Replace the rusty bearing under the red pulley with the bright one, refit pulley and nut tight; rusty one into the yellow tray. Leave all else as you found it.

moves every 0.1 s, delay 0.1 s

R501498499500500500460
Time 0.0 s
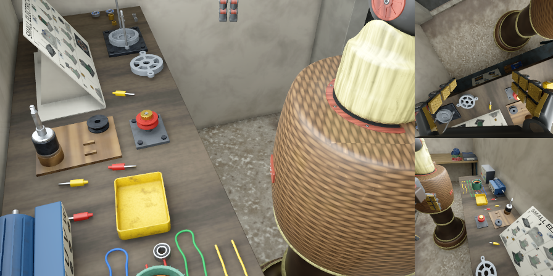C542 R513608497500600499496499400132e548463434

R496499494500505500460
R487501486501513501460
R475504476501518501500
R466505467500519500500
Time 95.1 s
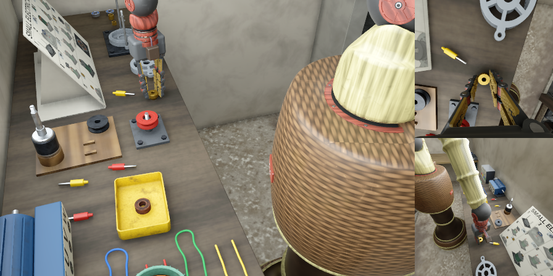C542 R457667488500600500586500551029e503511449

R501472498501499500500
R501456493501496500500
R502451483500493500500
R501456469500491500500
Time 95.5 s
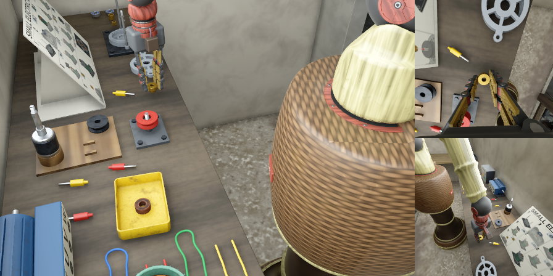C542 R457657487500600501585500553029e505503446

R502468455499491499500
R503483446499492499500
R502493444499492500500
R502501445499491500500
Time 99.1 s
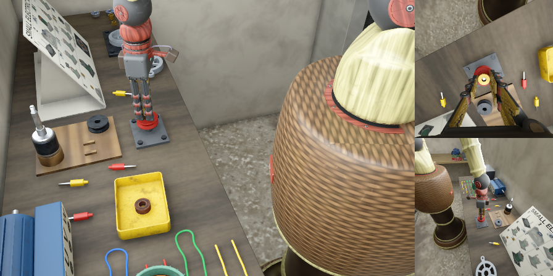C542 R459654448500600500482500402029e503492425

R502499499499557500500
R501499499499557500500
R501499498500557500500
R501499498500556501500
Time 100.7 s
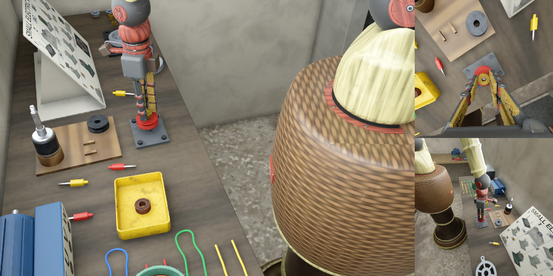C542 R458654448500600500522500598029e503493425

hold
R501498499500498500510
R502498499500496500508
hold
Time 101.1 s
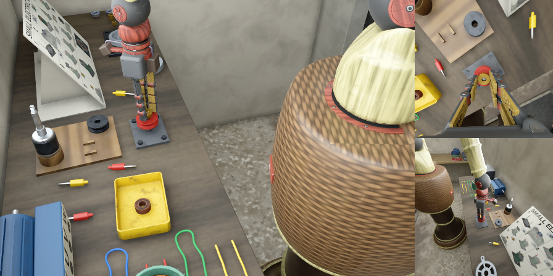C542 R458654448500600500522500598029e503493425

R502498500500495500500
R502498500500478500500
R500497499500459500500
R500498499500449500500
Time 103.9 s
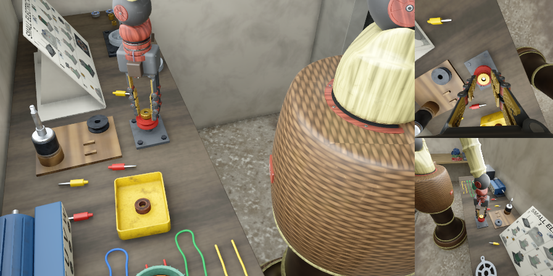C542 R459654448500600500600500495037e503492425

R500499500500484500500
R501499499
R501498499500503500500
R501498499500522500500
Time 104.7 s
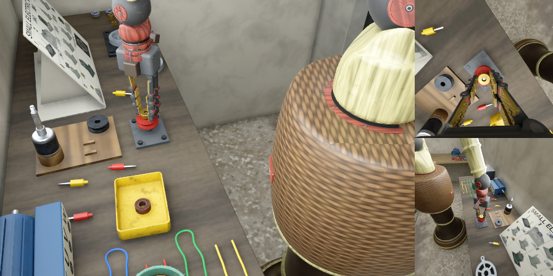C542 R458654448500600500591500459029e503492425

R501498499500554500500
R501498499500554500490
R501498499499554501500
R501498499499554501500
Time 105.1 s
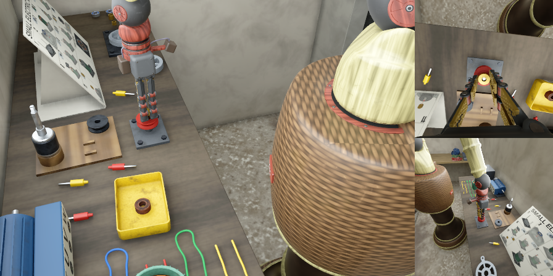C542 R458654448500600500536500407029e503493425

R501498499500554500500
R501498499500554500500
R501498499499555500500
R501498499499555501500
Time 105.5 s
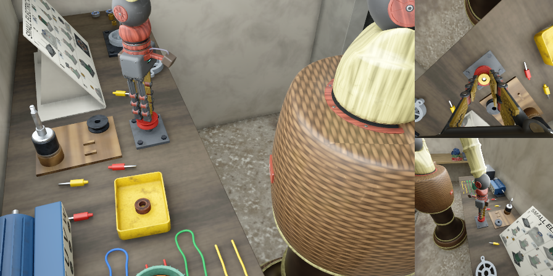C542 R458654448500600500459500409029e503493424

R501498499500554501500
R501498499500554501500
R501498499499554501500
R501498499499554501500
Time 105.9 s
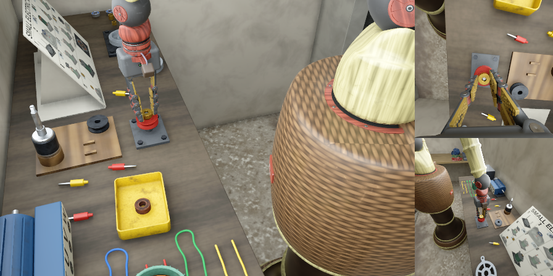C542 R458654448500600500406501465029e503493424

R501498499500554501500
R501498499500555501500
R501498500500554501500
R501498500500554501500
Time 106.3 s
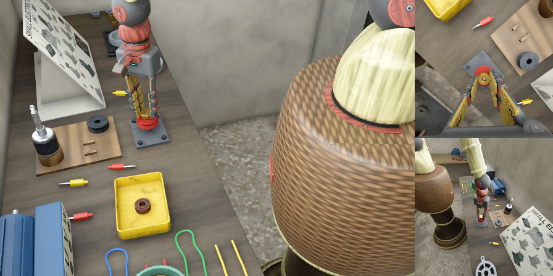C542 R458654448500600500409501542029e503493425

R501498500500554501500
R501498500500554501500
R501498500500554500500
R501498500500554500500
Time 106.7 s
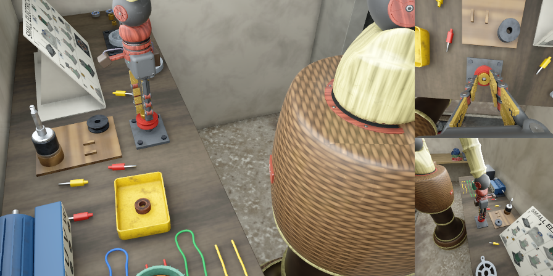C542 R458654448500600499466500594029e503493425

R501498500500551500500
R501498500500533500500
hold
hold
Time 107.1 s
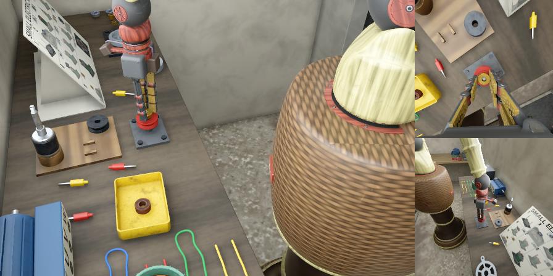C542 R458654448500600500524500597029e503493425

hold
R501498500500497500510
R501498500500496500508
R501498500500496500500
R501498500500494500500
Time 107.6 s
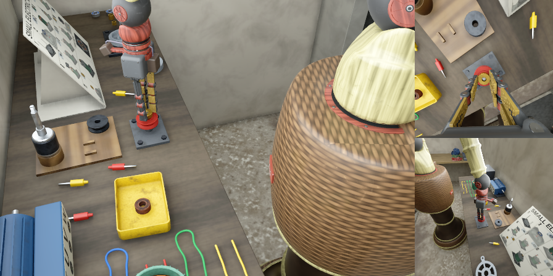C542 R458654448500600500522500598029e503493425

R501498500500477500500
R501498500500458500500
R501498499501449500500
R501499498501447500500
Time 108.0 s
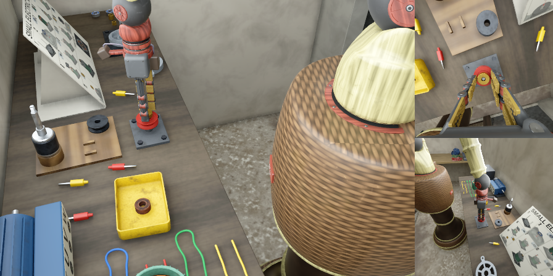C542 R458654448500600500490500599037e503493425

R501499498500447500500
R501498499500447500500
R501498500501446500500
R502498499501446500500
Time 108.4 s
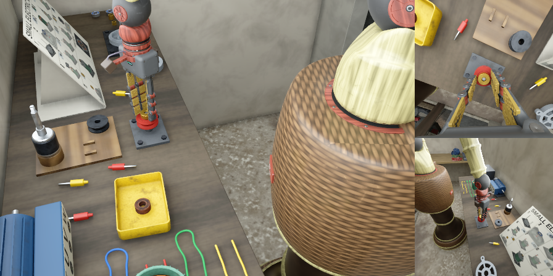C542 R458654448500600500423500564037e503493425

R501498499500447500500
R501498499500447500500
R501498499501447500500
R501498499501447500500
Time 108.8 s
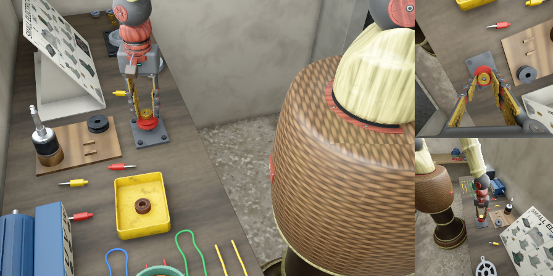C542 R458654448500600500400500492037e503493425

R500498499500447500500
R501498500500447500500
R501499500501446500500
R501498499501446500500
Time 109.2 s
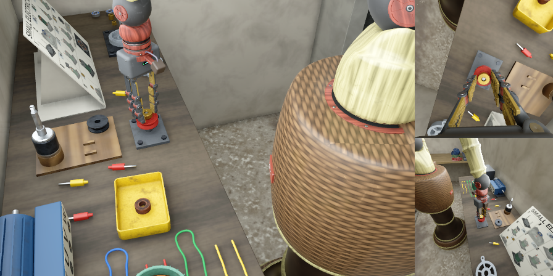C542 R458654448500600499435499424037e503493425

R501498499501447500500
R501498499501447500500
R501499499501447500500
R501498499500447500500
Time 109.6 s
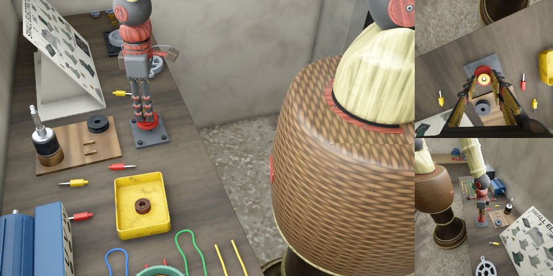C542 R459654448500600500507500400037e503493425

R501498499500447500500
R501498499501447500500
R501498499501447500500
R501498499501446500500
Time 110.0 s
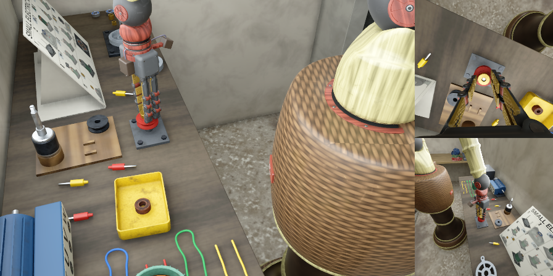C542 R458654448500600500575500434037e503493425

R501498499501446500500
R501499499501450500484
R501499499500467500500
R501498499500484500500
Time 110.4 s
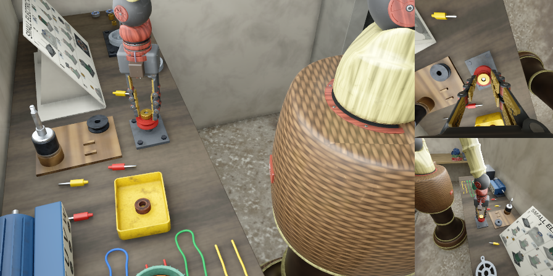C542 R458654448500600500600500504037e503493424

hold
R501498499500503500500
R502498499500522500500
R502498499500542500500
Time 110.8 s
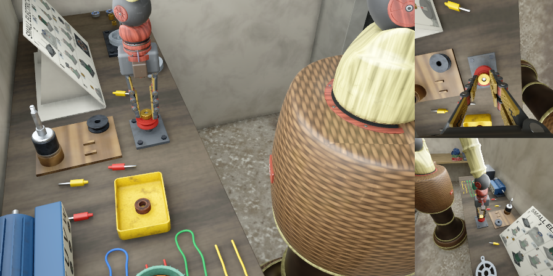C542 R458654448500600500599500516029e503493425

R502498499500552500500
R501498499499554500500
R501498499499554500500
R501498499499554500500
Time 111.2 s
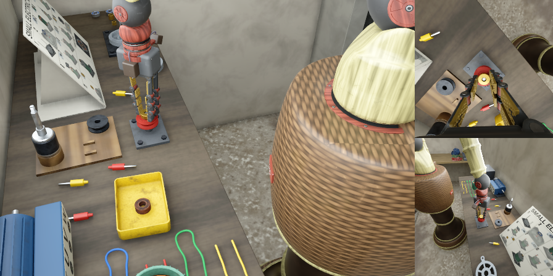C542 R458654448500600500587500451029e503493424

R501498499500554500500
R501498499500555500500
R501498499499555501500
R501498499499554501500
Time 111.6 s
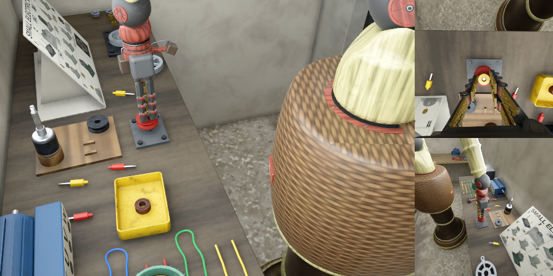C542 R458654448500600500526500403029e503493424

R501498499499554500500
R500498499499554500500
R500498499499554501500
R501498499500554501500
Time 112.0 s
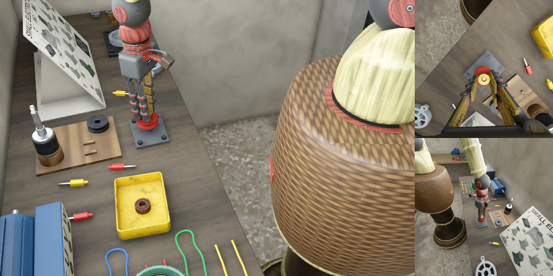C542 R459655448500600500450500413029e503493424

R501498499500555501500
R501498500499555501500
R501498500499554501500
R501498500500554501500
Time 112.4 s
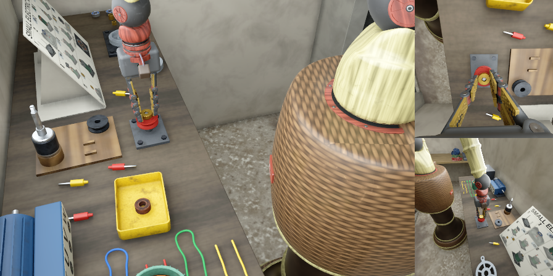C542 R458655448501600500403500475029e503493424

R501498500501554501500
R501498500500554501500
R501498500500554501500
R501498500500554501500
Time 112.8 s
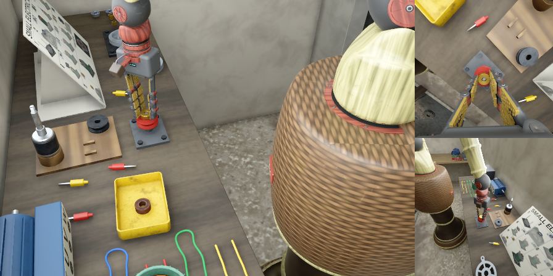C542 R458655448500600499414500551029e503493425

R501498500500554500500
R501498500500554500500
R501498500500554500500
R502498500500551500500
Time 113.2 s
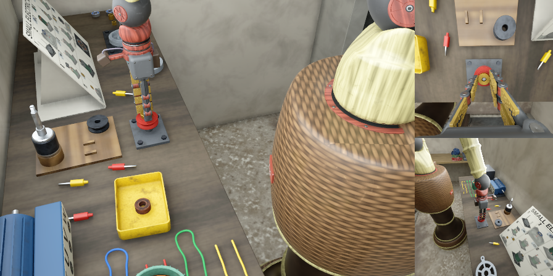C542 R458655448500600500475500597029e503493425

R502498500500532500500
R502498500500512500500
hold
hold
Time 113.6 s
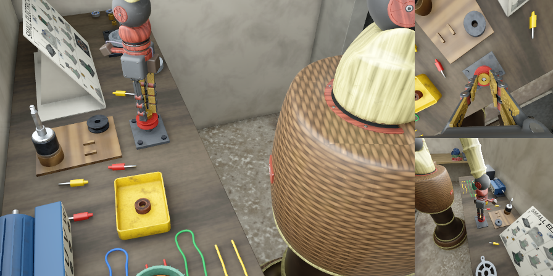C542 R458655448500600500524500597029e503493425

R501498499500500500500
hold
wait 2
R502498500500497500510
R502498500500495500508
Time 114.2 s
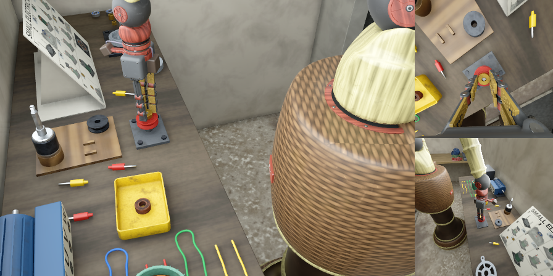C542 R458655448500600500524500597029e503493424

hold
R502498500500495500500
R501498499500478500500
R501499499500459500500
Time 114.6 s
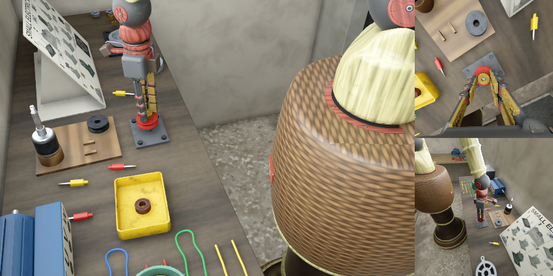C542 R458655448500600500518500598036e503493425

R501499499501449500500
R501499499501447500500
R501498499501446500500
R501498499500447500500
